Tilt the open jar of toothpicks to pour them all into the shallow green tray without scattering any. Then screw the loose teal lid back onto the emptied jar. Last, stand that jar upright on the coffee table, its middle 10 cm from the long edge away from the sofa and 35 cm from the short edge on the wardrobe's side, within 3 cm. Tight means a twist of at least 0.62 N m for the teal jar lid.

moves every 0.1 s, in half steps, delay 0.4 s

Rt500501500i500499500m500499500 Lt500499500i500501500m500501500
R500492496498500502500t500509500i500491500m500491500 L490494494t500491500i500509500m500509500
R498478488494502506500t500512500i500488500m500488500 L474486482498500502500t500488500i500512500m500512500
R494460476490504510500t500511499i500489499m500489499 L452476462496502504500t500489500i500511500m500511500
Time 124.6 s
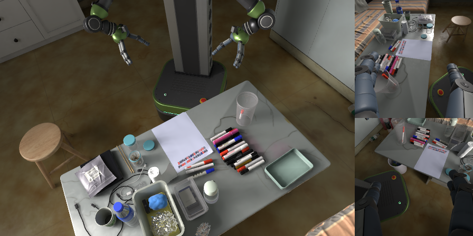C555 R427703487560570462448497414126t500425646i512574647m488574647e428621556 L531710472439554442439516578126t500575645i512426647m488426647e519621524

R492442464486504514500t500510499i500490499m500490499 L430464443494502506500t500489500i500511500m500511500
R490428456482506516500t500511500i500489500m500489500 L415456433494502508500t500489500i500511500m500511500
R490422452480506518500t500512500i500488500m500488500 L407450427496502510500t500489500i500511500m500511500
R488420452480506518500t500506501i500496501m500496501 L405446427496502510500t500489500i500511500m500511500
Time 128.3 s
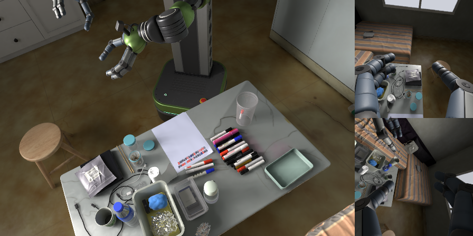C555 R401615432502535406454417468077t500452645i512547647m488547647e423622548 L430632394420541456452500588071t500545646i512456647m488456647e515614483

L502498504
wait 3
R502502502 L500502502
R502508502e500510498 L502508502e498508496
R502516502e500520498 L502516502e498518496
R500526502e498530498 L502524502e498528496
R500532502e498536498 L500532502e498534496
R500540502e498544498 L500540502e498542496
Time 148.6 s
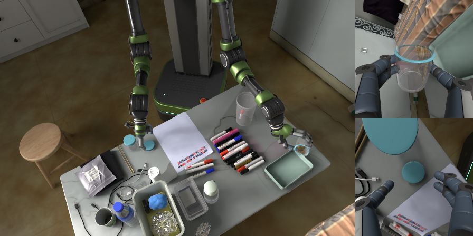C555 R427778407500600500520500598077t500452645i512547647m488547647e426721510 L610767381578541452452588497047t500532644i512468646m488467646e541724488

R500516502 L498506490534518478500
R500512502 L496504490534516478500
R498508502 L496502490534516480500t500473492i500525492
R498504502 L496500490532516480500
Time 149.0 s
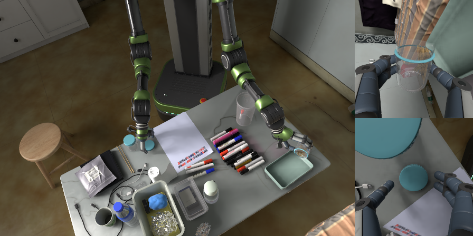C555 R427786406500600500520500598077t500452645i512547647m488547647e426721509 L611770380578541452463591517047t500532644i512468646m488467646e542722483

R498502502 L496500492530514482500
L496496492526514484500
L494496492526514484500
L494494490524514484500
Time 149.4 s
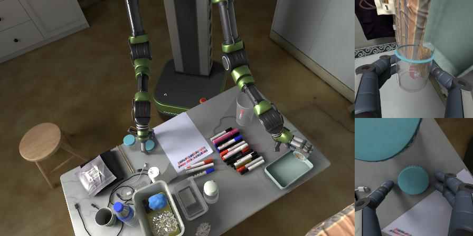C555 R427789406500600500520500598077t500452645i512547647m488547647e426721509 L610771377578541452479589541047t500532644i512468646m488467646e543720478

L494494492524512484500
Ri500501500 L494494492524512484500
Rm500501500 L494492492526512484500
L494492494526514484500
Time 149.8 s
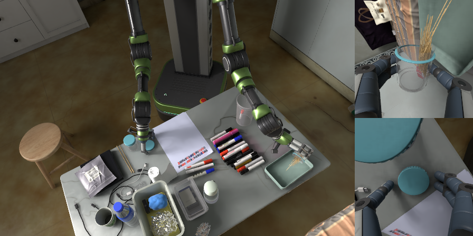C555 R427789406500600500520500598077t500452645i512547647m488547647e426720509 L610772376578541452490583555047t500532644i512469646m488467646e543718474

L494492494526514484500
R500500502 L496490496524512484500
L500480498524512484500
L502472502522512486500
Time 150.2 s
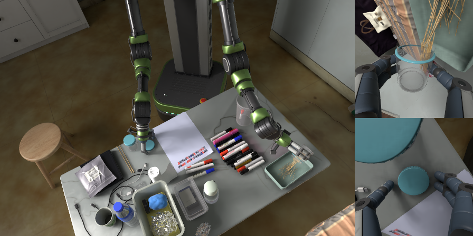C555 R427789406500600500520500598077t500452645i512547647m488547647e426720509 L609771374578541452504573568047t500532644i512469646m488467646e542716470

L504472504516508490500
L502482504508504494500
hold
hold
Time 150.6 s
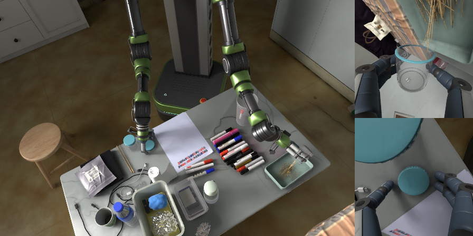C555 R427789406500600500520500598078t500452645i512547647m488547646e426720509 L608770373578541452516561578047t500532644i512469646m488467646e542714467

hold
Rt500505500i500495500m500495500 L500486500494498504500
L496472502488496508500
Rt500505500i500495500m500495500 L480458502482496518500
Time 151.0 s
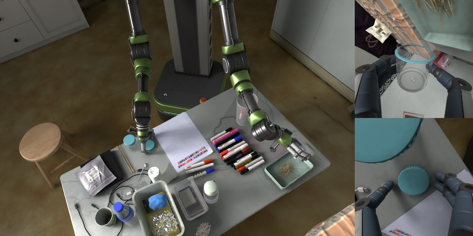C555 R427789407500600500520500598078t500452645i512547647m488547646e426720509 L609766373578541452521555581047t500532644i512469646m488467646e541714468

Rt500505500i500495500m500495500 L460456504482498526500
Rt500505500i500495500m500495500 L434466503488508534500
Rt500505500i500495500m500495500 L414482505494516536500
Rt500505500i500495500m500495500 L400494507498524538500
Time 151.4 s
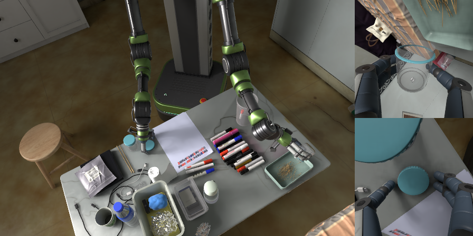C555 R427789407500600501520500598072t500455645i512544646m488545646e426720509 L609765373578541452519557580047t500532644i512469646m488467646e541715468

Rt500505500i500495500m500495500 L396500507500526538500
Rt500505500i500495500m500495500 L394502507502526538500
Rt500505500i500495500m500495500 L394502505502526538500
Rt500499500i500500501m500499500 L394500505502526538500
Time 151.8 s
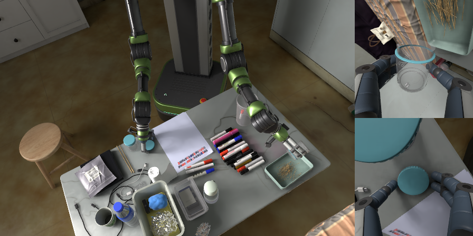C555 R427789407500600500520500598063t500460645i512540646m488540646e426720509 L599760374568550447510566575047t500532644i512469646m488467646e539718474

R500498500t500511498i500492499m500492499 L396502505502528538500
R500486500t500523494i500482497m500483497 L396502505502528538500
R500470500t500532489i500475494m500475494 L396502505502528540500
R500446500t500530490i500475494 L396502507502526540500
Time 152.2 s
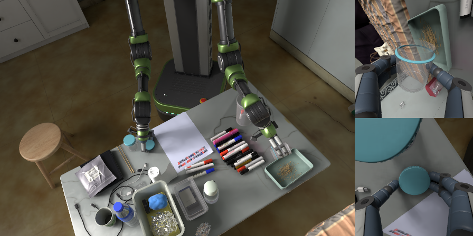C555 R427789407500600500520500598056t500463645i512537647m488537646e426720509 L581760374547563438507567574047t500532644i512469646m488467646e537721480

R504430500496500498500t500530490i500473493m500473493 L396502507502526540500
R518426494492498494500 L396502505502528538500
R532432488486496490500 L396504505502528538500
R546442482480494488500 L396504505502528538500
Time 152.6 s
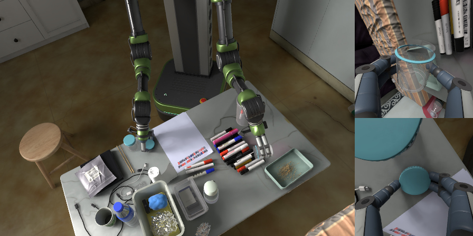C555 R427788406500600500520500598053t500466645i512536647m488536646e426721509 L565761375525571434504568574047t500532644i512469646m488467646e535723483

R552450480476494486500 L396504505502526540500
R556454478474492484500 L396504503502526540500
R558454478474492484500 L396504503502526540500
R556454478474492484500 L396506503500528538500
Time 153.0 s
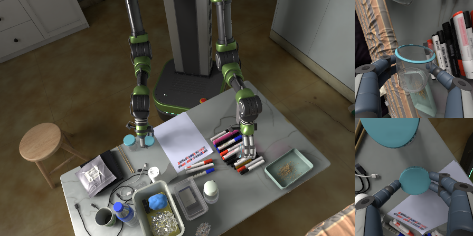C555 R430776405502600496519503598052t500467644i512536647m488536646e426721511 L544762376495574433499567574047t500532644i512469646m488467646e534723484

R556456480476494484500 L396504505500528538500
R556456480474494484500 L394506505502526538500
R558456478474494484500 L394506505502526540500
R556456478474492484500 L396506503502526540500
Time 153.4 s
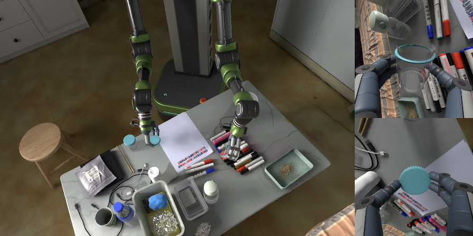C555 R439768401511598483516516597052t500467644i512536647m488536646e427723514 L526764376468571437495566575047t500532644i512469646m488467646e534723483

R556456478474492484500 L396506503502528538500
R556456478474492484500 L396506503502526538500
R556458478474494484500 L396506503502526538500
R558460476476494484500 L408504505502524534500
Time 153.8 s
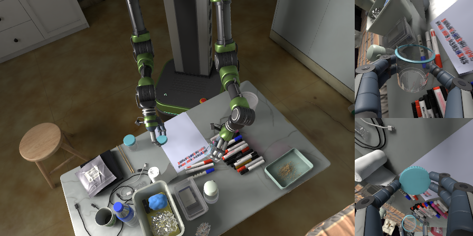C555 R448761398520594471514527595052t500467644i512536647m488536646e428723516 L510764377447562443493564576047t500532644i512469646m488467646e532722481

R558468476476494486500 L424502503500520528500
R548486474482494490500 L442502504500514520500
R536506476488496492500 L458502502500510514500
R524514480494498496500 L474500502500506510500
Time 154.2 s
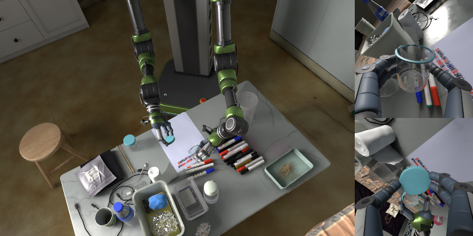C555 R459753393531585457513541590052t500467644i512536647m488536646e429724517 L489766377424546455491561579047t500532644i512469646m488467646e530719474

R514516486
R506510492
hold
hold
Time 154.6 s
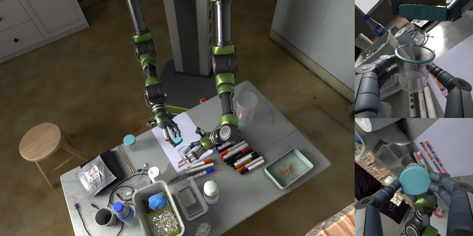C555 R468750388538578449513550586052t500467644i512536647m488536646e431723516 L478766378414535463490560580047t500532644i512469646m488467646e528716468

hold
R504504498498500500500
R506510496496500500500
R508512494
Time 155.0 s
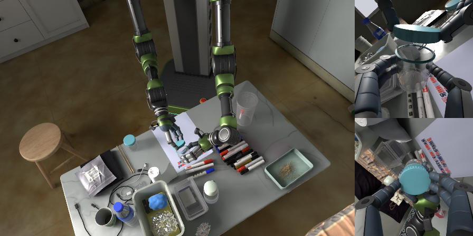C555 R470752386538577449514550585052t500467644i512536647m488536646e431722514 L476766378413533464490559580047t500532644i512469646m488467646e528715467

R506512492
R506510494
R504508496500502498500
R504506498506514490500
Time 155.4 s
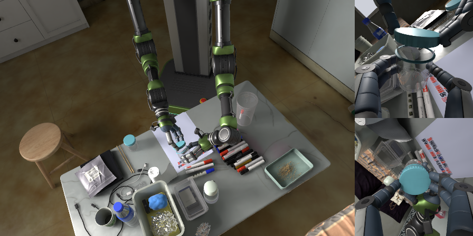C555 R470754386538576448514551585052t500467644i512536647m488536646e432722514 L476766378413533464490559580047t500532644i512469646m488467646e528715467

R502504500514530480500
R500504500524548468500
R498502502530564456500
R496502502536580446500
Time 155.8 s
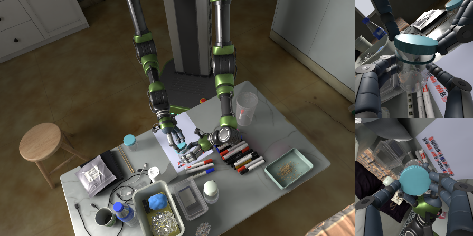C555 R471755385538576447514552584052t500467644i512536647m488536646e432722513 L476767378413533464490559580047t500532644i512469646m488467646e528715467

R498502502542592438500
R498500502547600434500
R498502502549604432500
R498502502551604432500
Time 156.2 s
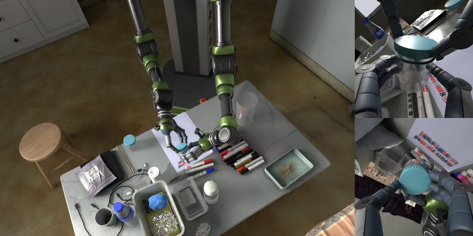C555 R472756384539576447546534582052t500467644i512535646m488535646e434721512 L476767378413533464490559580047t500532644i512469646m488467646e528715467

R500502504551604432500
R502502504551602432500
R502500504551602430500
R502500504551602430500
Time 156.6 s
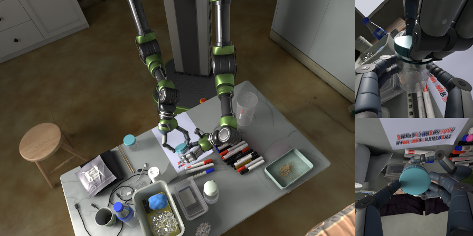C555 R471756384537575445588489545052t500467644i512535646m488536646e438718506 L476767378413533464490559580047t500532644i512469646m488467646e528715467

R502500504551602430500
R502500504551600430500
R502500502551600428500
R502498502551600428500
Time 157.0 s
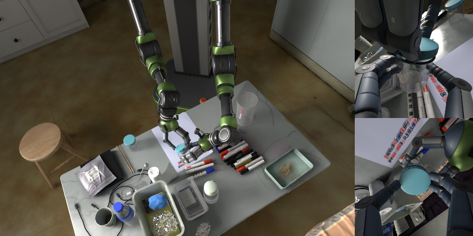C555 R472756385535576445584448482052t500467644i512535646m488536646e441711496 L476767378413533464490559580047t500532644i512469646m488467646e528715467

R502498502551602428500
R502498502551602428500
R502498500551602428500
R502498500549600426500
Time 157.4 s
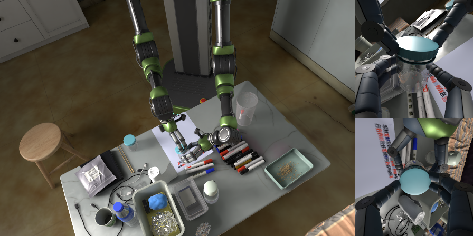C555 R472756385534577446532437429052t500467644i512535646m488535646e439705488 L476767378413533464490559580047t500532644i512469646m488467646e528715467

R502498500549600426500
R500498500549602426500
R500496498549602428500
R500496498545596432500
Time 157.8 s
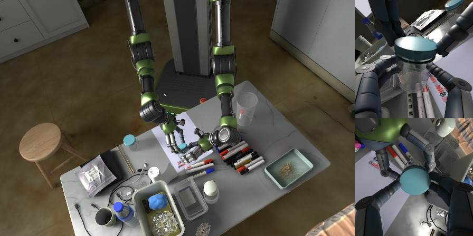C555 R472756385533578448470456415052t500467644i512535646m488535646e434703485 L476767378413533464490559580047t500532644i512469646m488467646e528715467

R500498500540586438500
R500498500532574446500
R500498500526562454500
R498498500520550464500
